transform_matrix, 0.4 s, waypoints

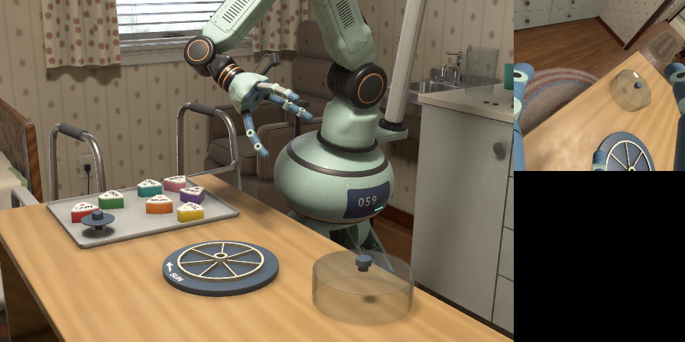R 166 -354 248, 79 37 -49, 43 -90 2, 142, tips 0 -82 147, 71 41 147, -71 41 147. Base. Camera 1269 -1108 556, -81 50 -30, 52 85 0
matrix: 0.433 0.429 0.793 0.166 0.226 -0.903 0.366 -0.354 0.873 0.021 -0.487 0.248; gripper: 0.142; thumb: 0.000 -0.082 0.147; index: 0.071 0.041 0.147; middle: -0.071 0.041 0.147
base: 0.000 0.000 0.000

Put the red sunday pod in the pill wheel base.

matrix: 0.620 0.332 0.710 0.144 0.228 -0.943 0.242 -0.376 0.750 0.012 -0.661 0.234; gripper: 0.118; thumb: 0.000 -0.067 0.146; index: 0.056 0.033 0.146; middle: -0.056 0.033 0.146
